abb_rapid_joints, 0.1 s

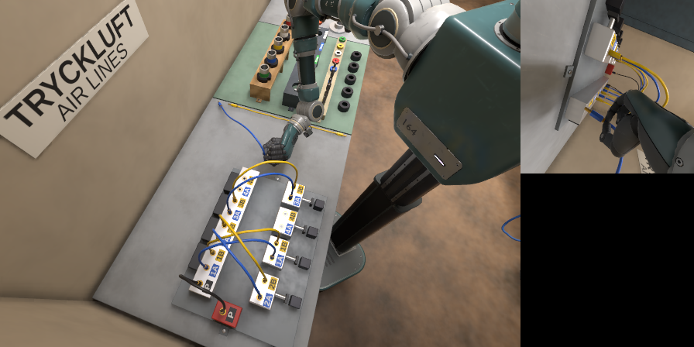R joints 3 77 -89 111 80 60 -113, 279 -278 114, 91 -23 -34, 24 97 -2, 0, tips 18 38 107, 19 53 107, 7 45 63, -10 43 56, -22 42 51. Torso joints 908. Base. Camera 476 132 821, -20 -43 -88, -92 40 2
MoveAbsJ [2.6,77.2,-89.2,111.0,80.2,60.2,-112.8], vmax, fine, tool0;
g_MoveTo 0.0;
Set_thumb [18.0,38.3,106.7];
Set_index [19.1,53.1,107.4];
Set_middle [6.6,45.5,62.8];
Set_ring [-10.1,42.7,56.2];
Set_little [-21.9,41.5,51.0];
Set_torso [907.6];
Set_base [0.0,0.0,0.0];

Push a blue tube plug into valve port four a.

MoveAbsJ [9.1,77.4,-85.4,111.0,77.3,48.0,-108.5], vmax, fine, tool0;
g_MoveTo 0.4;
Set_thumb [21.0,58.3,92.7];
Set_index [23.1,35.1,94.4];
Set_ring [-10.3,43.2,56.9];
Set_little [-21.6,41.5,50.9];
Set_base [0.0,0.1,0.0];
